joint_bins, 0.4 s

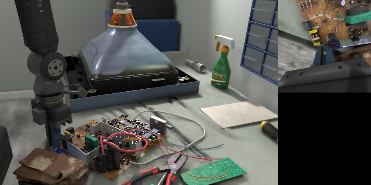R joints 54 40 136 -1 8 -4, 159 -191 19, -3 4 -100, -76 -66 0, 11. Camera -445 -295 430, 89 -20 -41, -21 -98 2

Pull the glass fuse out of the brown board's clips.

128 128 128 128 128 128 18
